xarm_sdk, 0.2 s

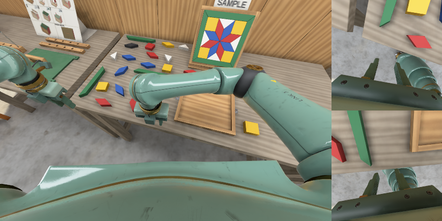R 323 41 54, -1 0 -100, -17 -99 0, 43. L 398 419 84, -1 0 -100, -18 -98 0, 44. Base. Camera 138 -1 485, 48 -1 -88, -2 -100 0
right.set_servo_cartesian([323.0, 41.5, 54.4, -179.9, 0.4, -9.8])
right.set_gripper_position(334)
left.set_servo_cartesian([398.2, 418.7, 83.5, -179.9, 0.3, -10.4])
left.set_gripper_position(338)
base.move(0.0, 0.0, 0.0)

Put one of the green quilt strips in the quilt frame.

right.set_servo_cartesian([323.7, 41.6, 54.0, -180.0, 0.5, -9.8])
left.set_servo_cartesian([398.9, 418.7, 83.1, -179.9, 0.4, -10.4])
base.move(21.4, 9.1, -1.2)
